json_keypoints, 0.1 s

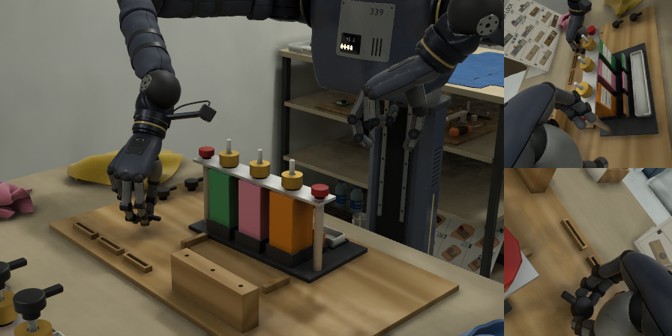R 621 -140 843, 0 0 -100, 96 27 0, 18, tips 15 29 124, 25 62 126, 6 62 125, -10 41 57, -22 41 52. L 500 260 1027, 0 0 -100, -34 94 0, 42, tips 15 -18 124, 24 -75 125, 6 -75 125, -10 -40 66, -21 -39 60. Base. Camera 1445 732 1371, -74 -57 -35, -61 79 0
{"right": {"points": [620.4, -139.8, 962.7, 602.2, -144.8, 842.7, 639.1, -134.5, 842.8], "thumb": [15.1, 28.6, 124.1], "index": [24.7, 62.2, 125.7], "middle": [5.9, 61.7, 125.3], "ring": [-9.5, 41.1, 57.0], "little": [-21.6, 41.2, 52.1]}, "left": {"points": [500.8, 259.8, 1146.9, 489.7, 289.1, 1026.9, 510.8, 230.4, 1026.8], "thumb": [15.1, -17.8, 124.2], "index": [23.6, -75.2, 125.4], "middle": [5.8, -75.3, 124.9], "ring": [-10.0, -40.4, 65.8], "little": [-21.5, -38.7, 59.9]}, "base": [0.0, 0.0, 0.000]}

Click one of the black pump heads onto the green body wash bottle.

{"right": {"points": [620.6, -139.8, 966.4, 609.4, -142.8, 846.4, 632.2, -136.4, 846.4], "thumb": [19.1, 62.0, 110.2], "index": [20.7, 44.7, 118.6], "middle": [5.2, 45.7, 117.7], "ring": [-10.1, 41.7, 56.4], "little": [-21.5, 41.8, 51.1]}, "left": {"points": [500.7, 259.8, 1146.9, 489.7, 289.1, 1026.9, 510.8, 230.4, 1026.8], "thumb": [15.0, -17.8, 124.2], "index": [23.6, -75.5, 125.3], "middle": [5.3, -75.6, 124.8], "ring": [-10.0, -40.5, 65.8], "little": [-21.1, -39.2, 59.6]}}
